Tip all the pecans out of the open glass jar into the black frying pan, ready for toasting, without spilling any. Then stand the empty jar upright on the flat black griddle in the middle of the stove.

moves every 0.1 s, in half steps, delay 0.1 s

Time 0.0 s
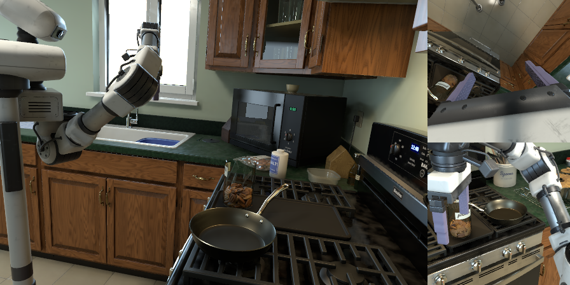C512 R442523524500600500444500583110e450508446

hold
R504502495503506500500
R508506489507516498500
R513508482512526497500
R517510477516532495500
R518512476518536496500e489526447
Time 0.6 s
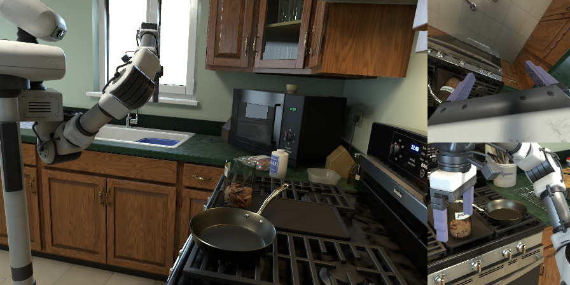C512 R444524521503600507458495590110e448510438

R519512474518536496500e490530450
R519512474517536497500e485528449
R519512474518536499500e478524446
R519512474518536499500
R519512474518536499500
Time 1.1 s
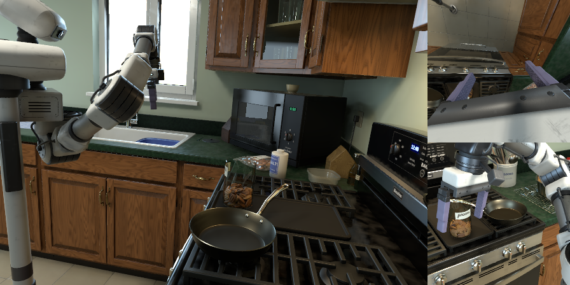C512 R449528515510597521488480597110e443517425

R519512474517536500500
R519512474519536501500
R520512473519536501500
R520512473519536501500
R522512474519534501500
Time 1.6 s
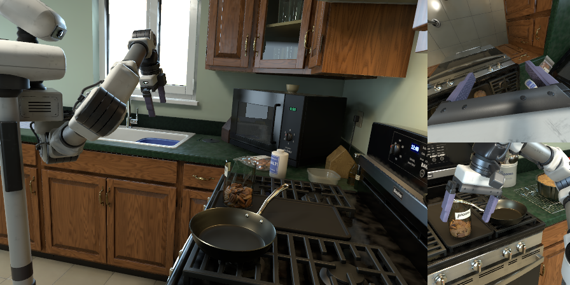C512 R454531508518593533520464591110e436524412

R522512474520534503500e462528457
R520512473520534503500
R521512471520536503500
R520512473519534504500
R523512472519534504500
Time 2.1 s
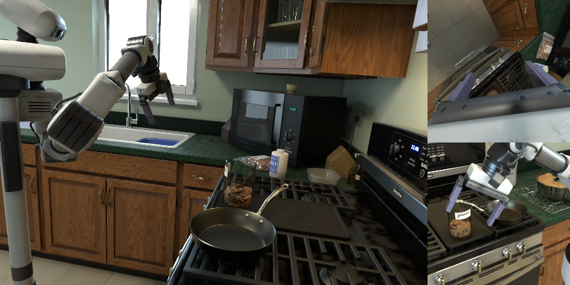C512 R460534501527587542547450573110e427532402

R523514472522534504500
R523514472522534504500
R521514471522534504500
R523512472522534504500
R524514471524532505500
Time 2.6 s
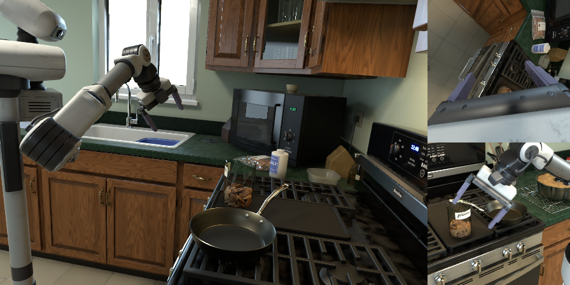C512 R465537495536580548566442548110e419538396

R524514471524532505500
R524516471524532505500
R524516471524532505500e459530482
R525516469525530506500e456532482
R525516469525530506500e461532486
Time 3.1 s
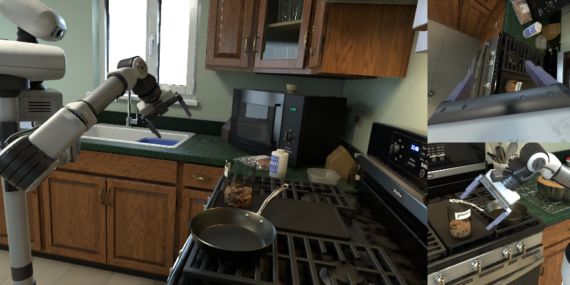C512 R472541487548570553579439510110e407549389

R527516470526530505500e464536488
R527516470526530505500e474546491
R525516469526530505500e485558494
R527516470526530505500e494566498
R529518471528530503500e500574503
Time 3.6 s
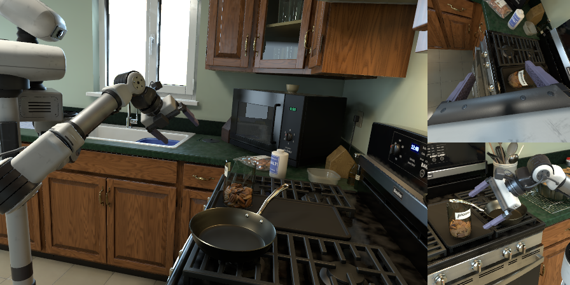C512 R479545479559560554579445475110e402562387

R529520471528528503500e501578506
R528520469529526504500e500578510
R530518470529526504500e499578512
R530520470530528503500e492572514
R530520470532526501500e495576521
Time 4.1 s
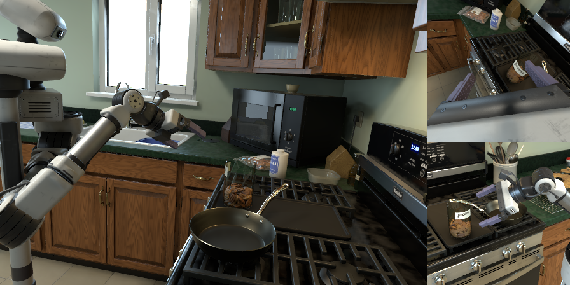C512 R487550472570548553571458443110e401582390

R530522470532526501500e493578522
R533522469532524501500e500582530
R533522469532524501500e504586538
R533522469533522499500e502586544
R533524469534522498500
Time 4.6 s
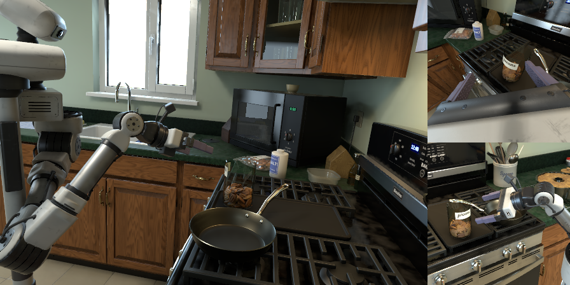C512 R495556464580534549557479420110e401604398

R533524469534522498500
R530522473531518498500
R525518479525514496500
R516512485517510497500
hold
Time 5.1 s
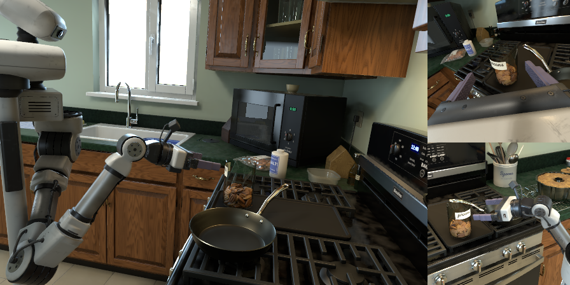C512 R502561458588521543545499410110e399618408

R501500498
hold
hold
R510510503
R527524507
R548542516
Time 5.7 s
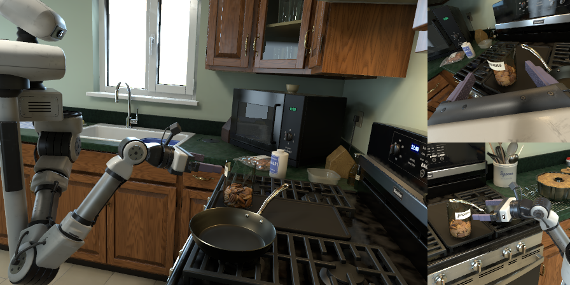C512 R505563458588521543544500410110e400619409

R565552520
R571554525
R573550529
R567540530
R561530528e536498512
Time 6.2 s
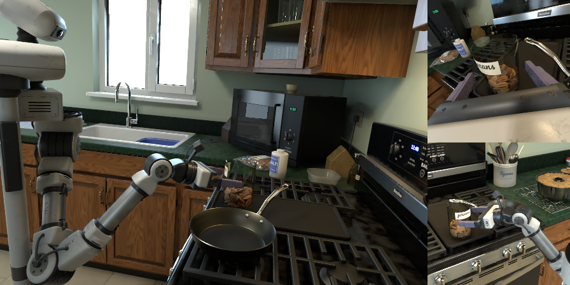C512 R522575465588521543544500410110e408623416

R549518521e531494505
R537510517e525494503
R522504511
R509502504
R503500500
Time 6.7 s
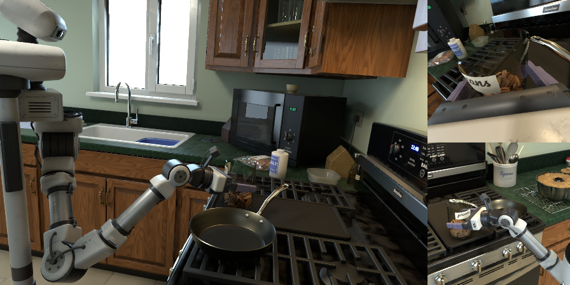C512 R530578469588521543544500410110e413622417

hold
R500500500500500500460
R500500500500500500460
R500500500500500500460
R500500500500500500460
R500500500500500500460
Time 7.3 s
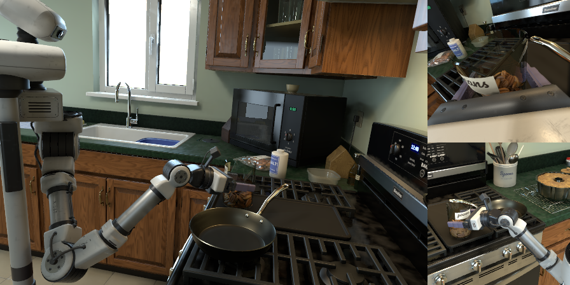C512 R530578469588521543544500410094e413622417

R500500500500500500490
R500498500500500500490
R498488499500500500490
R496470495
R493448475494504501500
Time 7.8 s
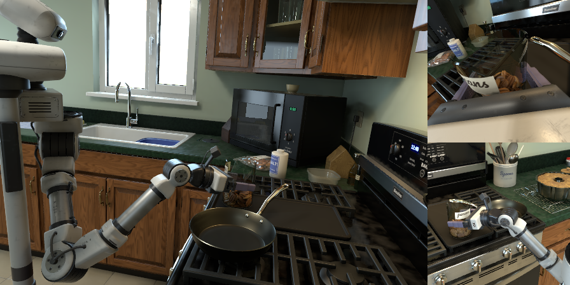C512 R530576469588521543544500410094e414621416

R488434452486506502500
R484436431475508504500
R482450420468508506500
R480466413464508508500
R478476409463510510500
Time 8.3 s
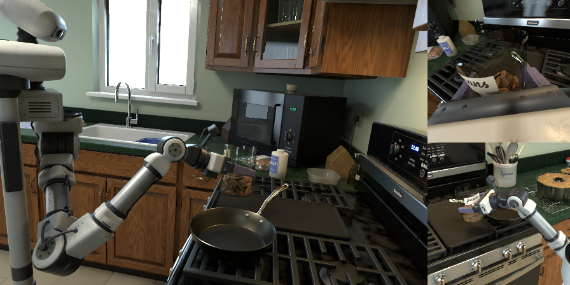C512 R527563452589534531539482410094e415604403

R478482405462510512500
R478486402462510512500e466436458
R476492398462508512500e460442463
R474496397463508513500e457450468
R474500397463508513500
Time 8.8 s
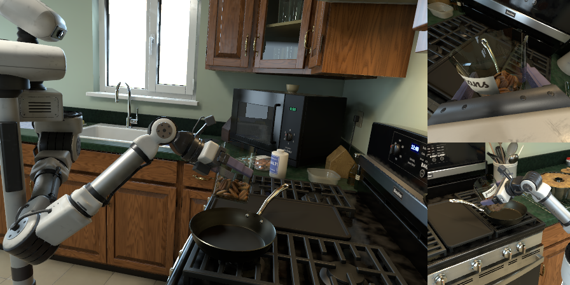C512 R521561426586549510535455418094e406589393

R474502397463508513500
R474506397462508514500e474482488
R474510397462508514500e493502500
R475514399464506516500e501520506
R475516402464504516500e498522506
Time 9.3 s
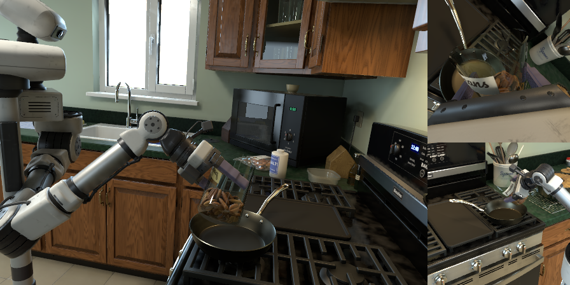C512 R516563399580559487537435434094e401586391

R479516417468504513500e506524509
R483514438475502511500e501516506
R490510466484502508500e499506502
R495502484
R498498499497500500500
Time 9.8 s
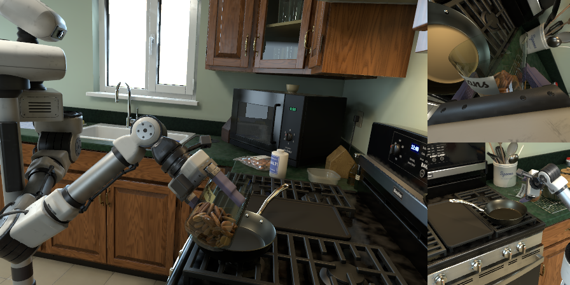C512 R512566386575561474542426447094e400589392

hold
hold
hold
hold
hold
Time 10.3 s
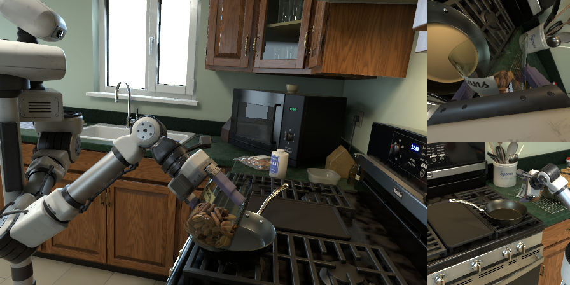C512 R512566386575561474542426447094e400589392

hold
R498498499
hold
hold
hold
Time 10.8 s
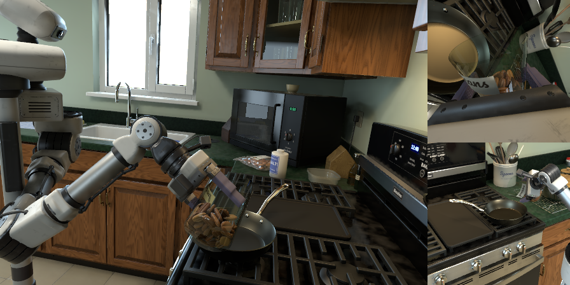C512 R512566385575561474542426447094e400589392

hold
hold
hold
hold
hold
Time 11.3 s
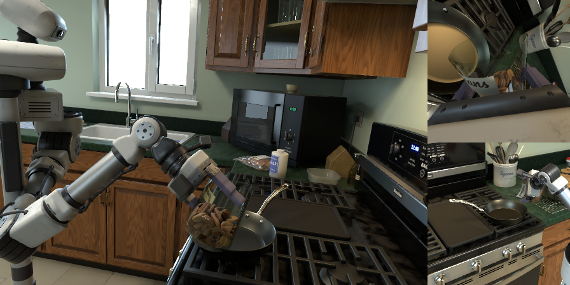C512 R512566385575561474542426447094e400589392

hold
hold
hold
hold
hold
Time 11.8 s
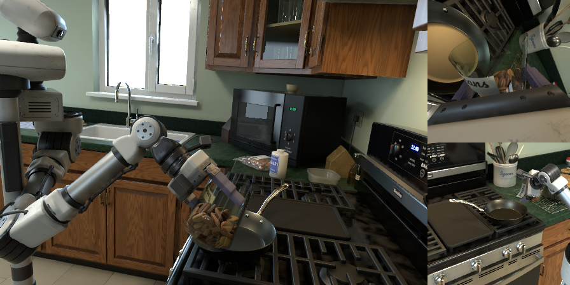C512 R512566385575561474542426447094e400589392

hold
hold
hold
hold
hold
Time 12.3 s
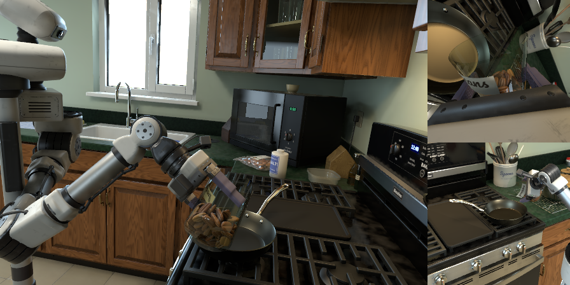C512 R512566385575561474542426447094e400589392

hold
hold
hold
hold
hold
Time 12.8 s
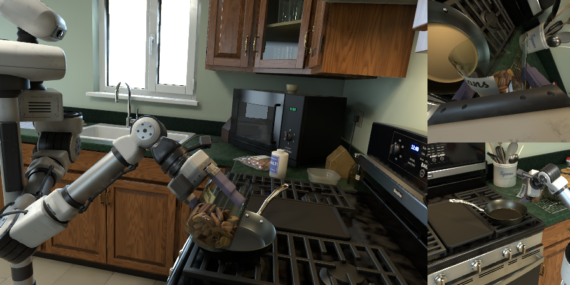C512 R512566385575561474542426447094e400589392

hold
hold
hold
hold
hold
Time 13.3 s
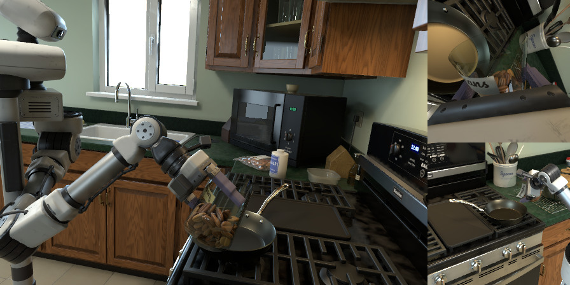C512 R512566385575561474542426447094e400589392

hold
hold
hold
hold
hold
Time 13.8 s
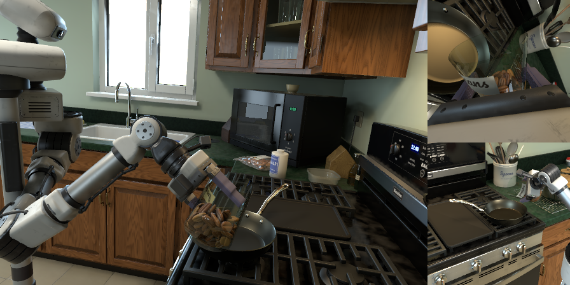C512 R512566385575561474542426447094e400589392

R500500503490500503500
R502504504482500507500
R504506508477500511500
R503508510475500511500
R506508512472500511500
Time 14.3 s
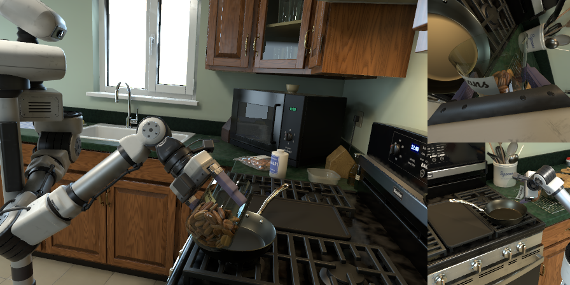C512 R513568387571561465546422458094e401587391

R506508512472500511500
R507508515473500513500
R505508514473500513500
R507510518473500513500
R509510519472500511500
